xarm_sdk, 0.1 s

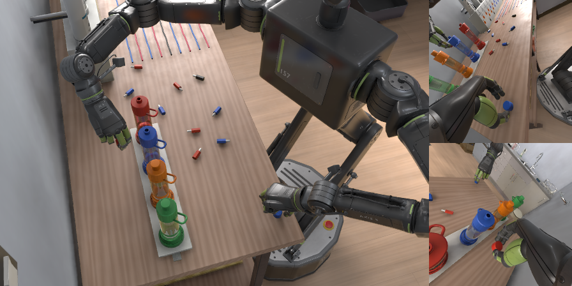R 518 -256 168, 0 -1 -100, 7 100 -1, 16, tips 16 33 124, 24 64 125, 7 64 125, -10 41 57, -22 42 51. L 297 146 40, 0 0 -100, -18 98 0, 34, tips 15 -22 124, 23 -72 125, 6 -72 125, -10 -40 66, -21 -39 60. Base. Camera 810 429 1120, -40 -42 -81, -73 68 0
right.set_servo_cartesian([518.4, -255.8, 168.1, -179.4, 0.0, 175.7])
right.set_gripper_position(145)
right.move_thumb(16.0, 32.8, 124.0)
right.move_index(24.1, 64.2, 125.3)
right.move_middle(6.6, 64.2, 125.0)
right.move_ring(-9.6, 41.3, 56.8)
right.move_little(-21.8, 41.6, 51.3)
left.set_servo_cartesian([296.7, 145.9, 39.6, 179.8, 0.2, -169.7])
left.set_gripper_position(305)
left.move_thumb(15.0, -22.3, 124.1)
left.move_index(23.4, -71.8, 125.2)
left.move_middle(6.2, -71.6, 125.1)
left.move_ring(-9.9, -40.0, 66.1)
left.move_little(-21.0, -39.3, 60.0)
base.move(0.0, 0.0, 0.0)

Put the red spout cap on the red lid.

right.set_servo_cartesian([479.6, -276.6, 199.0, -179.0, -0.4, 181.2])
right.set_gripper_position(13)
right.move_thumb(17.0, 48.5, 119.0)
right.move_index(22.7, 57.1, 123.1)
right.move_middle(6.3, 56.3, 122.2)
right.move_ring(-10.6, 42.3, 55.8)
right.move_little(-21.5, 41.7, 51.2)
left.set_servo_cartesian([296.6, 145.9, 39.6, 179.8, 0.2, -169.8])
left.set_gripper_position(306)
left.move_thumb(15.0, -22.8, 124.5)
left.move_index(23.4, -71.8, 125.1)
left.move_middle(6.2, -71.7, 125.1)
left.move_ring(-9.9, -40.0, 65.4)
left.move_little(-20.7, -39.4, 60.1)
base.move(-0.2, 0.1, 0.0)
